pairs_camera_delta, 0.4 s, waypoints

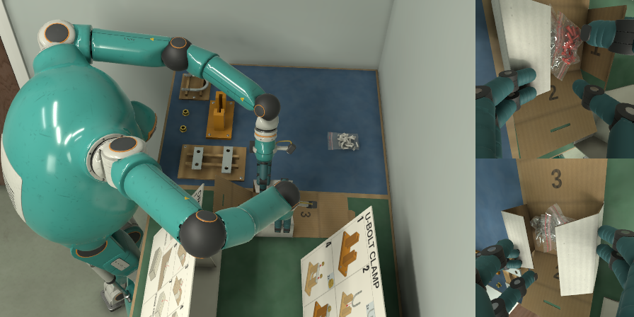R 123 131 1765, 5 18 98, -6 98 -18, 94, tips 0 -56 146, 12 55 147, -12 56 147. L 71 74 1814, -2 89 45, -6 45 -89, 40, tips 0 29 146, 12 -28 146, -12 -28 146. Base. Camera 1557, 0 -63 -78

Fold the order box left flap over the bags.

R: position x=+1 y=-24 z=+13 rotation rx=-9.8 ry=-0.9 rz=+0.6 grip=-1 thumb thumb_x=+0 thumb_y=+0 thumb_z=+0 index index_x=+0 index_y=+0 index_z=+0 middle middle_x=+0 middle_y=-2 middle_z=-1 | L: position x=+0 y=+0 z=+0 rotation rx=-0.1 ry=+0.0 rz=+0.0 grip=+1 thumb thumb_x=+0 thumb_y=+0 thumb_z=+0 index index_x=+0 index_y=-1 index_z=+0 middle middle_x=+0 middle_y=+0 middle_z=+0 | base forward=+0 left=+0 turn_left=+0.0
